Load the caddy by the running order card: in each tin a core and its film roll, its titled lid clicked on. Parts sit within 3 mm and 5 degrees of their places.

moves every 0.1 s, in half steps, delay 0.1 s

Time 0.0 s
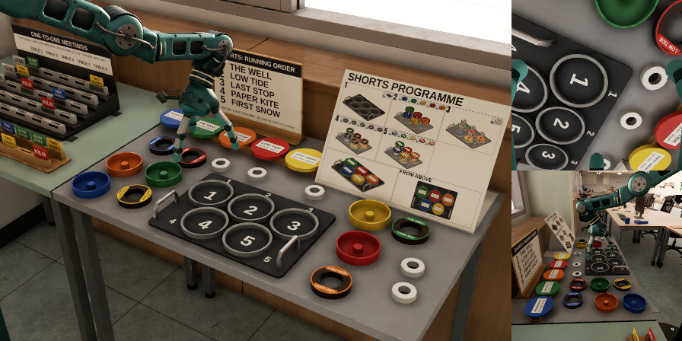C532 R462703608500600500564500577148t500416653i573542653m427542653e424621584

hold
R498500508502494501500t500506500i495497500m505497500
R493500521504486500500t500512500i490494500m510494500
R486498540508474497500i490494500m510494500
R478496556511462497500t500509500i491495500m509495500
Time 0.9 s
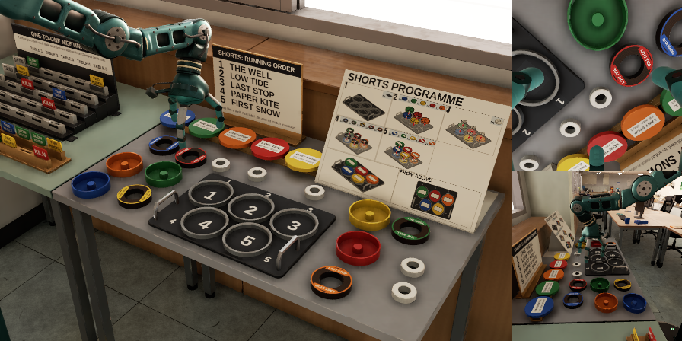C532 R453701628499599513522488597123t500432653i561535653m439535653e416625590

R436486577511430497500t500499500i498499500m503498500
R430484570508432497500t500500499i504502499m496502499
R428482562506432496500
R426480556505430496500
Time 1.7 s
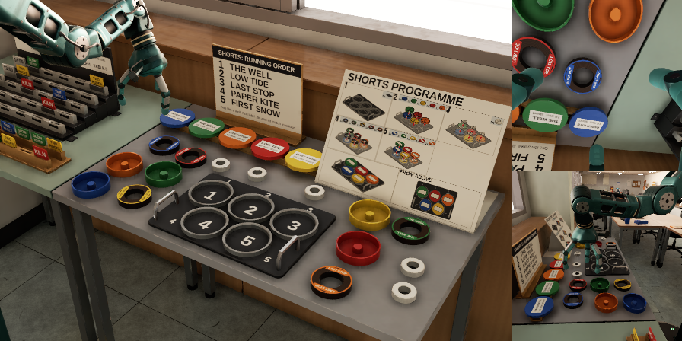C532 R422693654489599513426484565119t500432652i558534653m442533652e392633597

R424474522495434488500
R427474514493436487500
R437476508493444487500
R450478506494454490500
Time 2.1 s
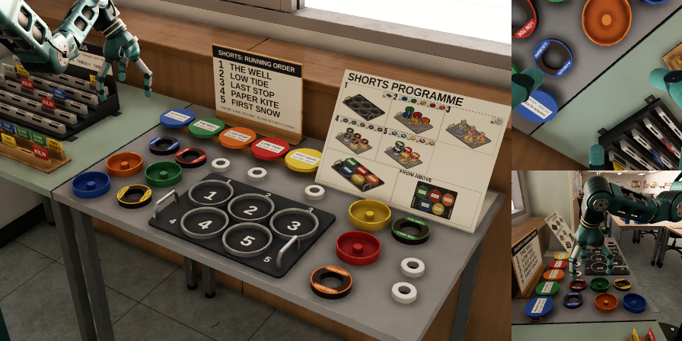C532 R406687658495600504403494522119t500432652i558534653m442534652e380637596

R465484502495468493500
R479488502496480494500
R488494501499488497500
hold
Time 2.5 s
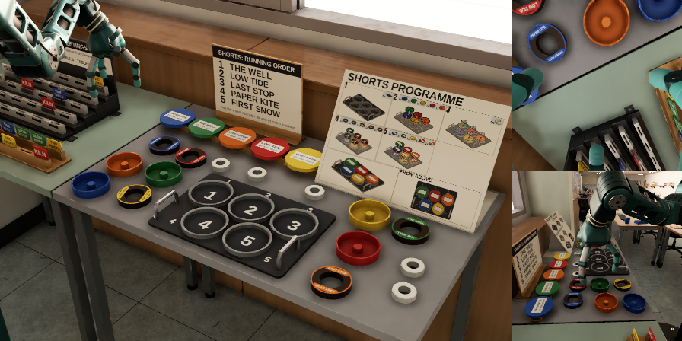C532 R399684659500600500400500500119t500432652i558534653m442534652e375639595

hold
hold
B500500498
B500500492
B500500484
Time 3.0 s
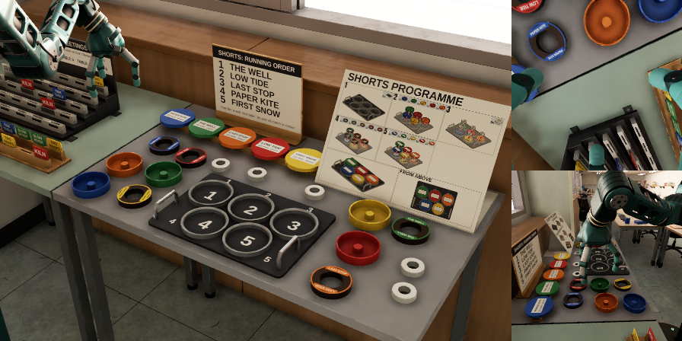C532 R399684659500600500400500500119t500432652i558534653m442534652e374639594

B500500475
B500500467
R503500499 B500500460
B500500453
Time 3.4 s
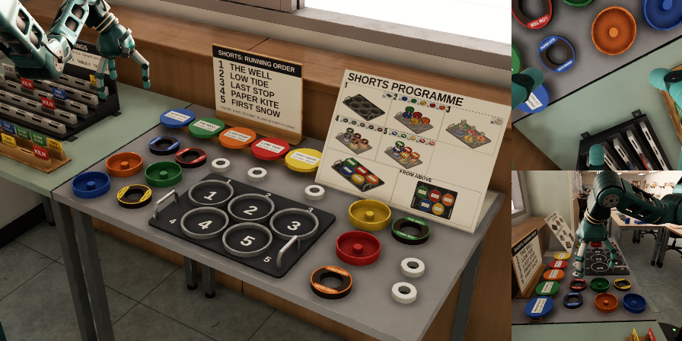C532 R408684655500600500400500507119t500432652i558534653m442534652e379639593

B500500447
B500500441
R501500498 B500500435
B500500430
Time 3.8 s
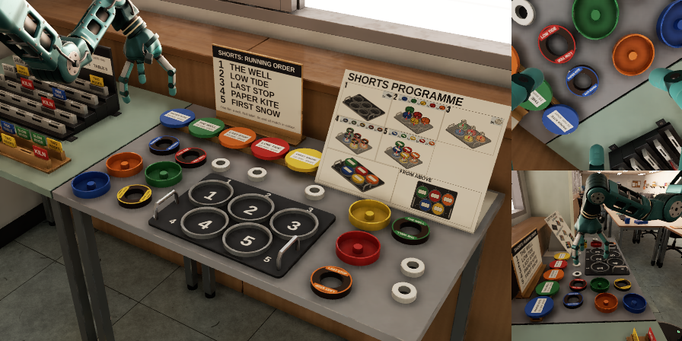C532 R428684646500600500402500522119t500432652i558534653m442534652e389639588

R502500498 B500500426
B500500423
B500500420
B500500418
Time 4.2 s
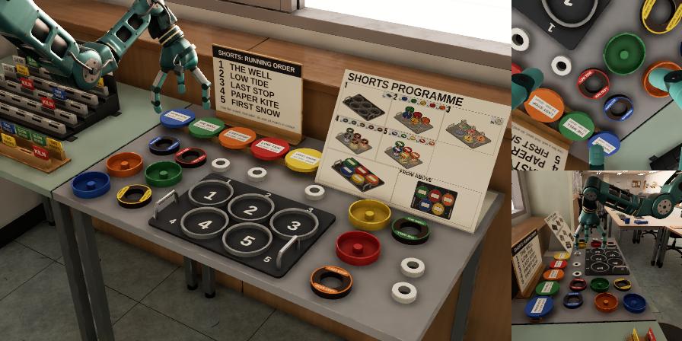C532 R453684627500600500410500543119t500432652i558534653m442534652e402639579

B500500417
B500500417
B500500417
B500500418
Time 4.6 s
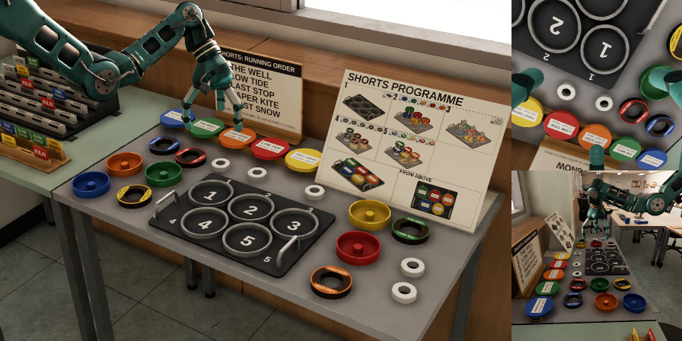C532 R474684600500600500423500564119t500432652i558534653m442534652e414639566

B500500420
B500500422
B500500426
B500500431
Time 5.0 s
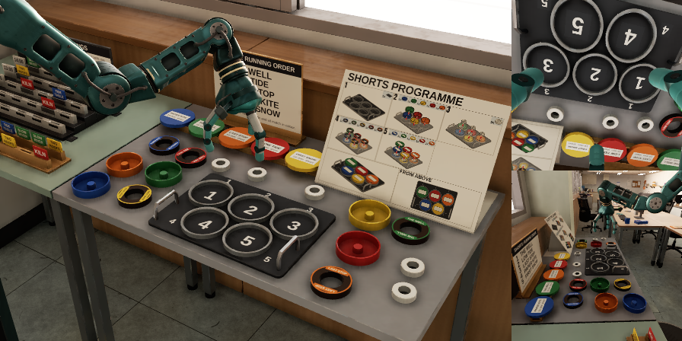C532 R489684569500600500441500581119t500432652i558534653m442534652e422639551

B500500437
B500500442
B500500447
B500500454
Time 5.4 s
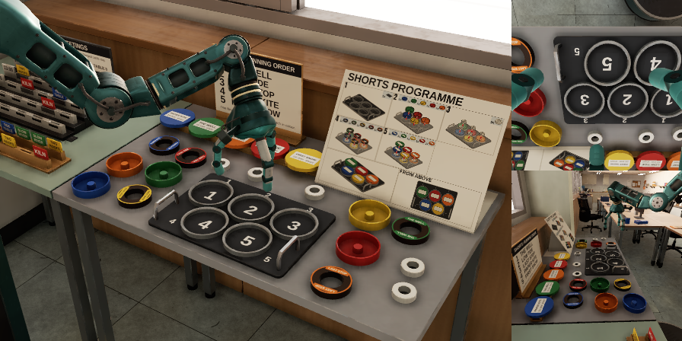C532 R494684542500600500458500591119t500432652i558534653m442534652e425639538

R498500501 B500500461
R500500503 B500500469
B500500477
B500500485
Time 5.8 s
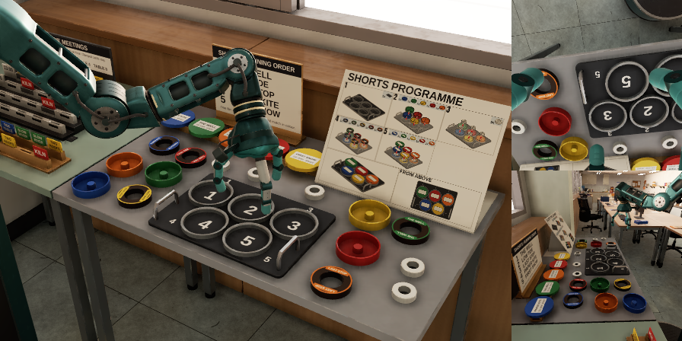C532 R495684525500600500469500595119t500432652i558534653m442534652e426640529

R500500503 B500500492
B504500498
B513500501
B525500501
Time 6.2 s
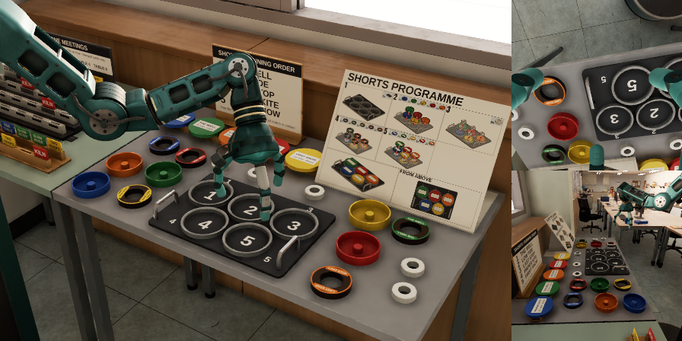C532 R495684521500600500472500596119t500432652i558534653m442534652e427639527

B537500500
B547500500
B555500500
B561500500
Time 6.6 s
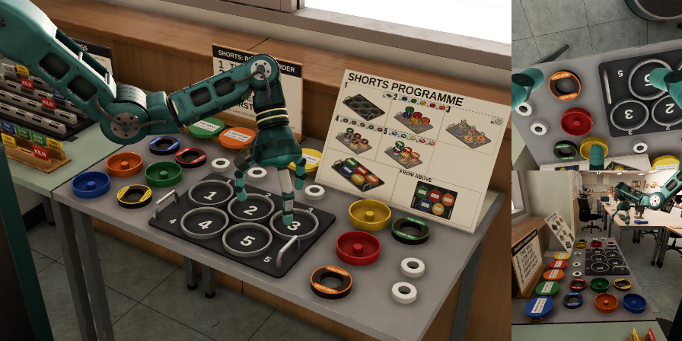C532 R509684516501600500472500596119t500432652i558534653m442534652e440639521

B564500500
B565500500
B564500500
B560500500
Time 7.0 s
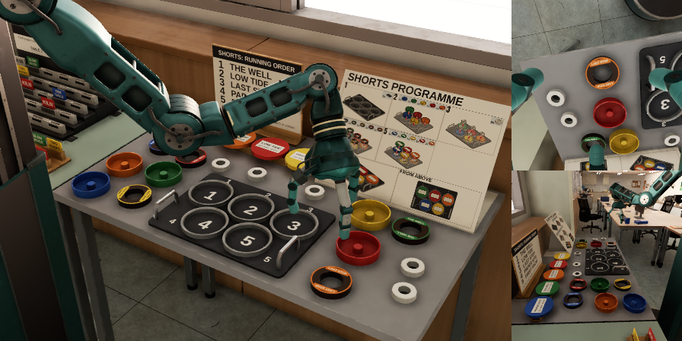C532 R534684504500600500472500596119t500432652i558534653m442534652e465639510

B554500500
B546500500
B536500500
B525500500
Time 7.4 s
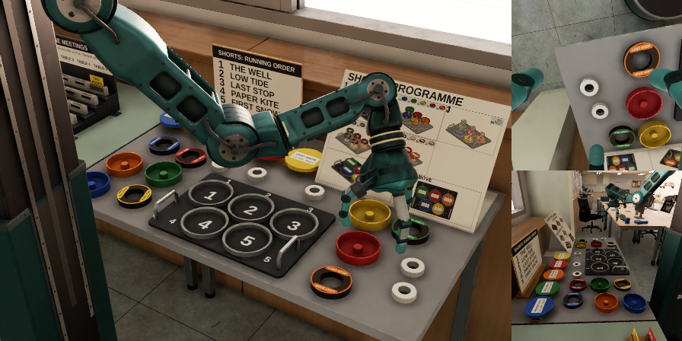C532 R556684495500600500472499596119t500432652i558534653m442534652e487639501

B512500500
B503500502
B499500506
B499500513
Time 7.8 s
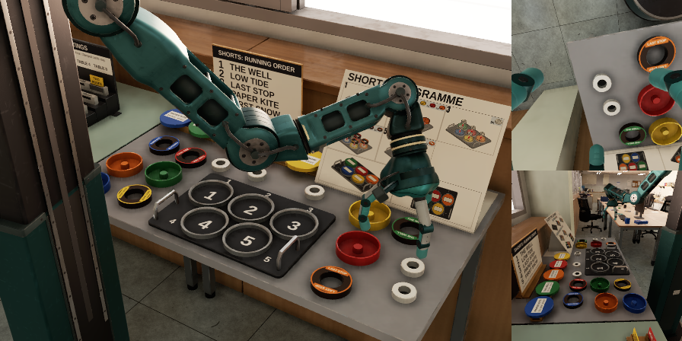C532 R563684492500600500472499596119t500432652i558534653m442534652e493639498

B500500520
R503502500 B500500526
B500500532
B500500538
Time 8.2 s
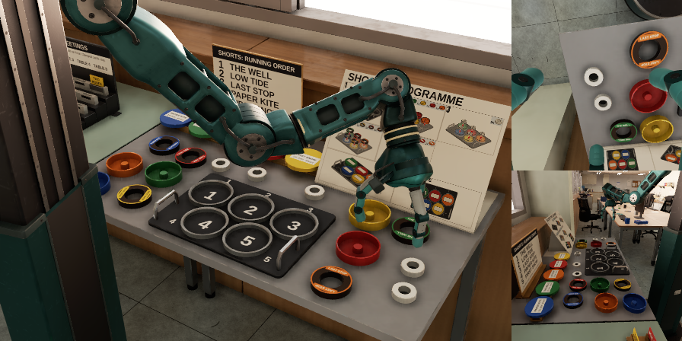C532 R562684500500600500467500594119t500432652i558534653m442534652e493639502

R497498503 B500500544
B500500549
B500500554
B500500559
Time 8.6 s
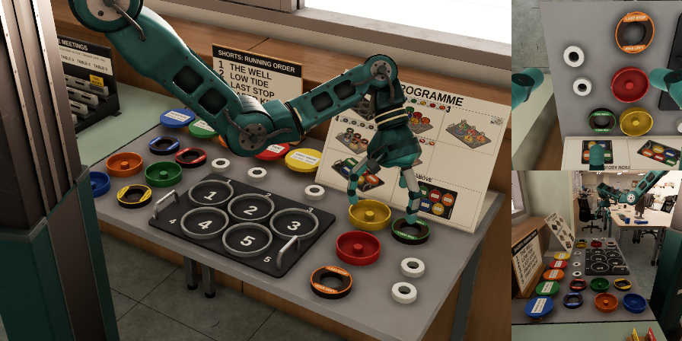C532 R560684518500600500455500589119t500432652i558534653m442534652e492639511

B500500563
R501500502 B500500567
B500500571
B500500575
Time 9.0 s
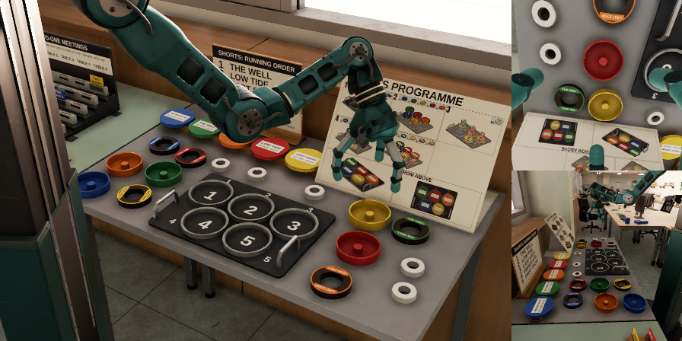C532 R554684544500600500439500579119t500432652i558534653m442534652e488639524

B500500578
B500500580
B500500582
R498500500 B500500584
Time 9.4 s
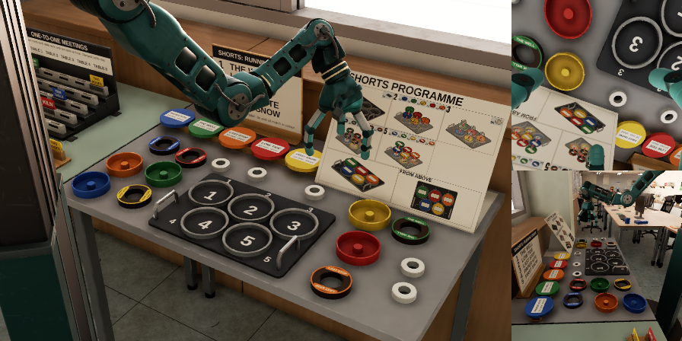C532 R540684573500600500422500563119t500432652i558534653m442534652e480639538

B500500585
B500500586
B500500586
B500500586
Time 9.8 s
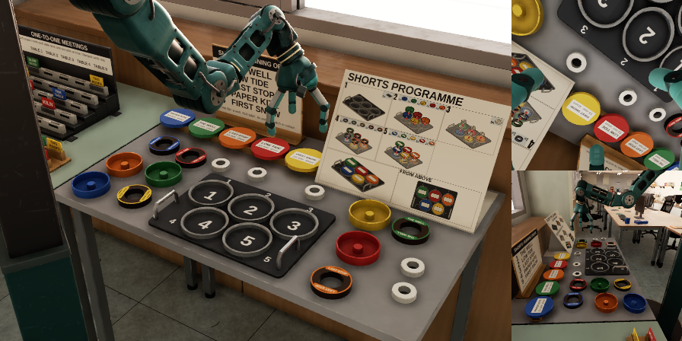C532 R516684600500600500409500541119t500432652i558534653m442534652e467639552

B500500584
B500500583
B500500582
B500500579
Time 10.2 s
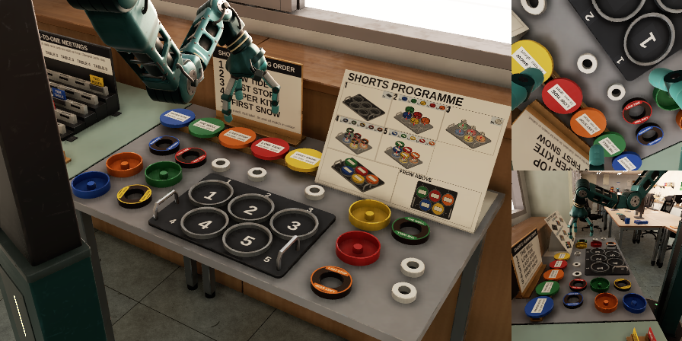C532 R487684621500600500401500517119t500432652i558534653m442534652e452639561

B500500576
B500500573
B500500569
B500500565
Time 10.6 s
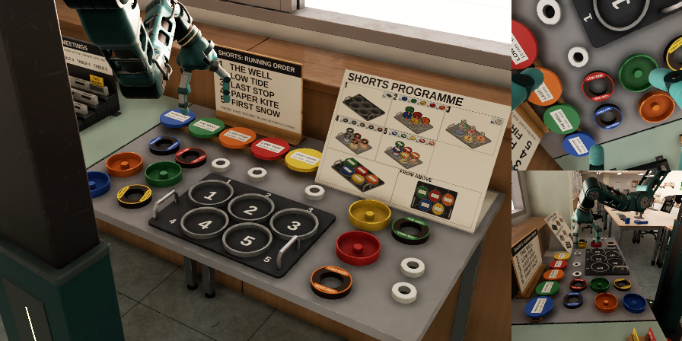C532 R457684632500600500400500493119t500432652i558534653m442534652e437639566

R503498499 B500500561
B500500556
B500500550
B500500545
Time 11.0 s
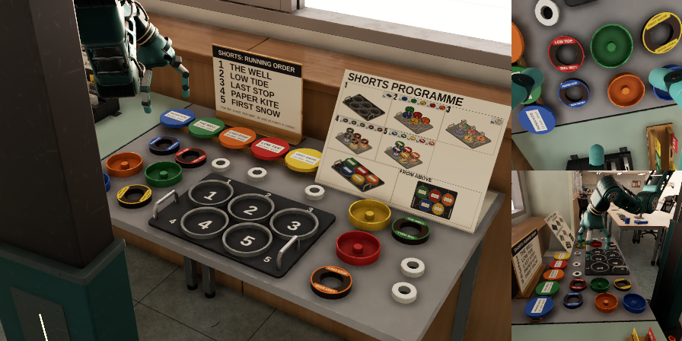C532 R431684636500600500403500475119t500432652i558534653m442534652e424639568

B500500540
B500500534
R501500499 B500500528
B500500522
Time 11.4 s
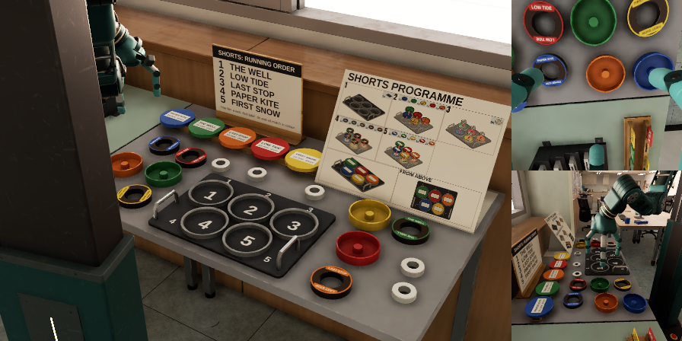C532 R414684636500600500407500463119t500432652i558534653m442534652e415639567

R503500500 B500500516
B500500509
R503500500
hold
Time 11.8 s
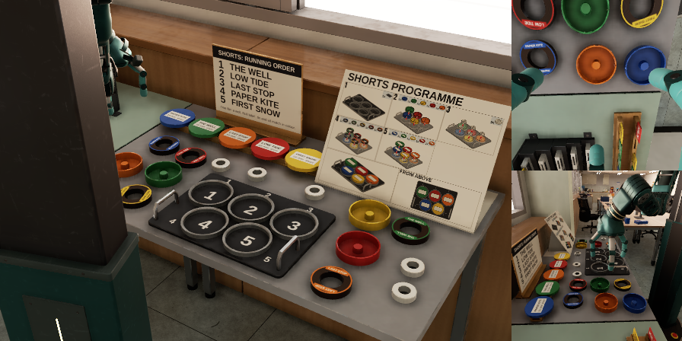C532 R407684636500600500409500459119t500432652i558534653m442534652e411639567

hold
hold
R500502500
R500508500e500508500
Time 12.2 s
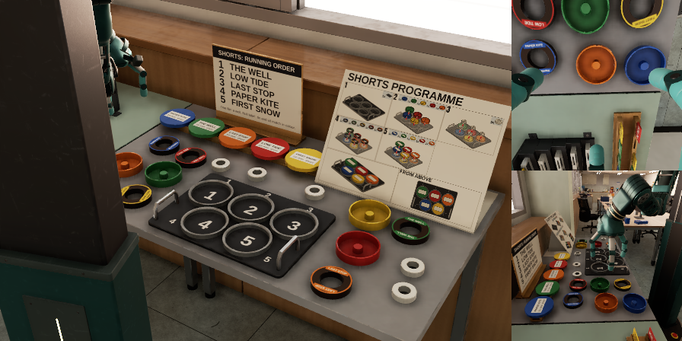C532 R408684636500600500409500459119t500432652i558534653m442534652e412639567

R500520500e500522500
R500534500e500536500
R500544500e500542500
R500552500e500544497
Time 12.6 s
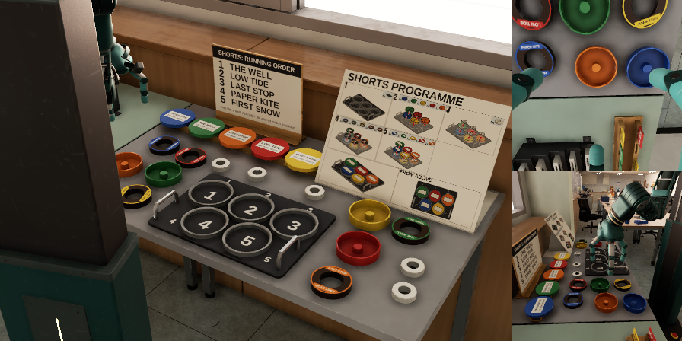C532 R408690636500600500409500459119t500432652i558534653m442534652e412644567

R500550500e500542497
R499544498e500540500
R498538501e500540500
R500540500e500542500
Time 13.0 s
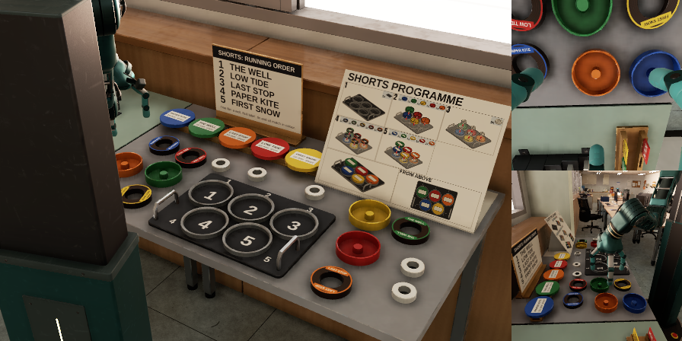C532 R407700635500600500409500459119t500432652i558534653m442534652e412653566

R500542500e500542500
R500542500e500542500
R500540500e500542500
R500540500e500542500
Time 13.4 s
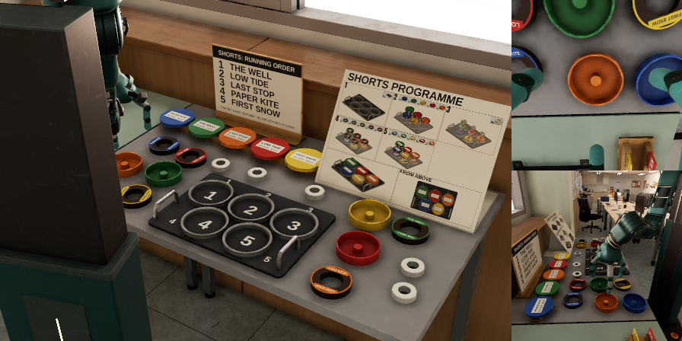C532 R407709635500600500409500459119t500432652i558534653m442534652e412662566

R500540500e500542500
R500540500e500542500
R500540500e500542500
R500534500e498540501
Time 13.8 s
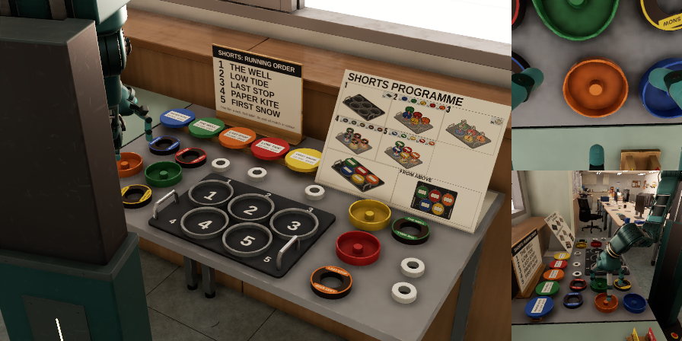C532 R407718635500600500409500459119t500432652i558534653m442534652e412671566

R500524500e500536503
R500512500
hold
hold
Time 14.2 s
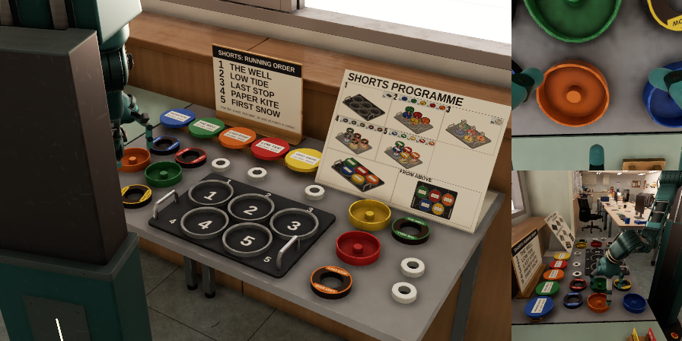C532 R407722636500600500409500459119t500432652i558534653m442534652e411678567

hold
hold
R503506508500506500500
R507514518500516500500
R512522528500524500500
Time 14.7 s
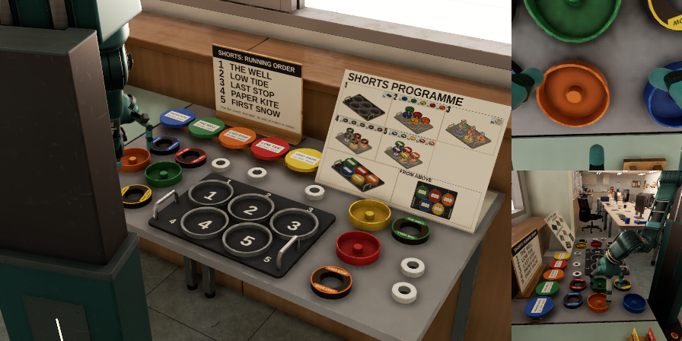C532 R408723636500600500408500460119t500432652i558534653m442534652e411678567

R513526533500528500500
R511522527500524500500
R507516518500514500500
R503508508502506499500
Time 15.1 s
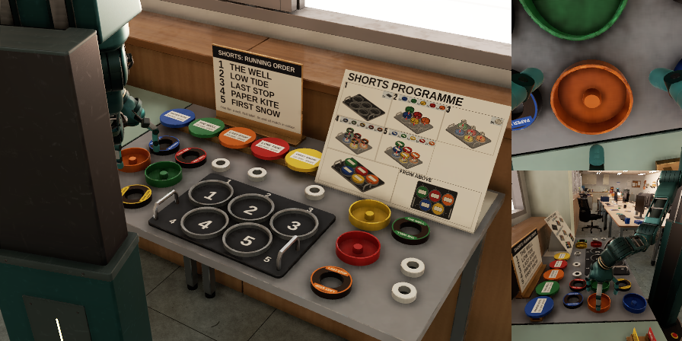C532 R410728642500600500403500477119t500432652i558534653m442534652e411671575

hold
R500500500500500500500
R500500500
hold
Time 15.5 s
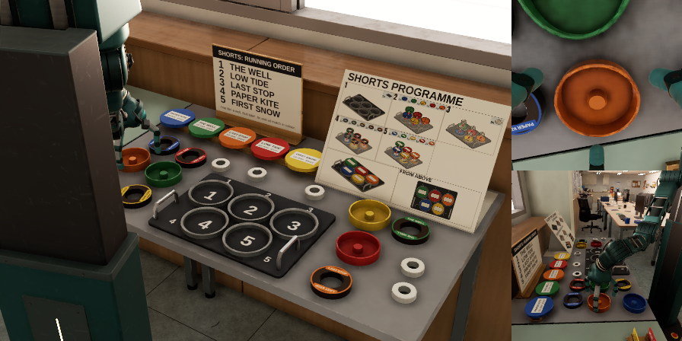C532 R410729643500600500402500480119t500432652i558534653m442534652e411670576

hold
R499508498
R499516498t500505500i498499500m503498500
R499518498t500511500i493496500m508496500
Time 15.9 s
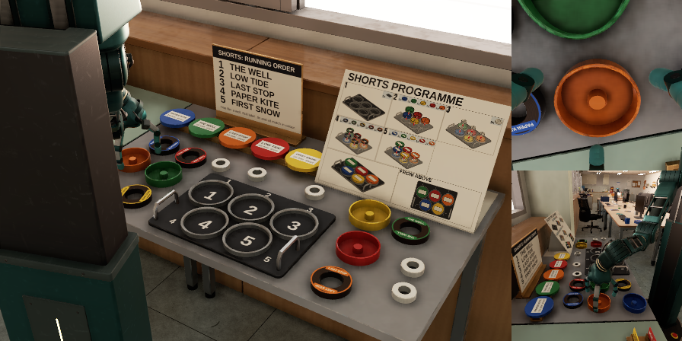C532 R410730643500600500402500480119t500432652i558534653m442534652e411670576

R500514500t500514500i490494500m511494500
Rt500509500i490494500m511494500
R500502500t500505500i490494500m510494500
Rt500493500i499499500m502499500
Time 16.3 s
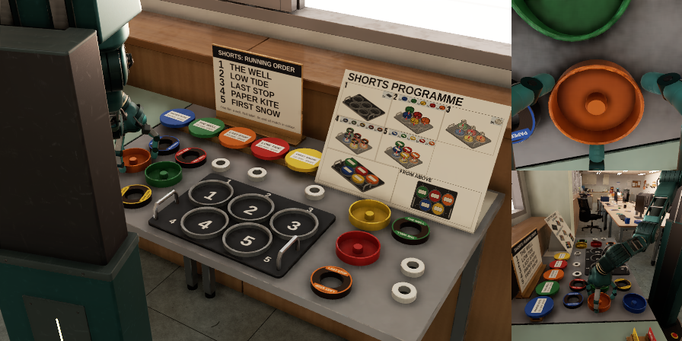C532 R410733643500600500402500480097t500444652i550529653m451529652e411670576

Rt500498500i495497500m507496500
Rt500505500i490494499m512493499
Rt500508500i487493499m514492499
R500498500t500512500i483490498m518490498
